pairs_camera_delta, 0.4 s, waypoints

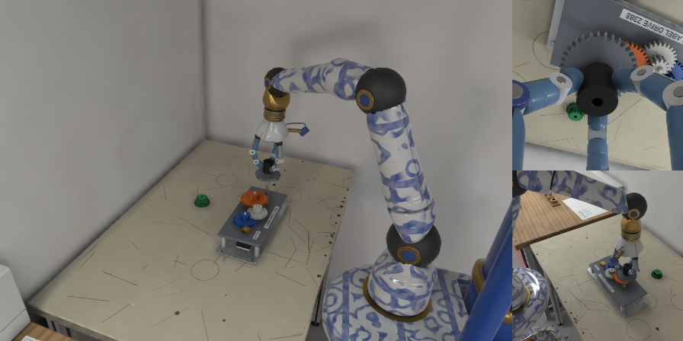R 36 -19 1179, -9 84 54, -49 43 -76, 27, tips 0 -22 147, 19 11 146, -18 10 147. Base. Camera 785, 4 -85 -52

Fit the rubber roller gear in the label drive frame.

position x=+0 y=+8 z=+5 rotation rx=+0.1 ry=-0.2 rz=-0.6 grip=-15 thumb thumb_x=+0 thumb_y=+9 thumb_z=-4 index index_x=-11 index_y=-6 index_z=-5 middle middle_x=+12 middle_y=-8 middle_z=-6
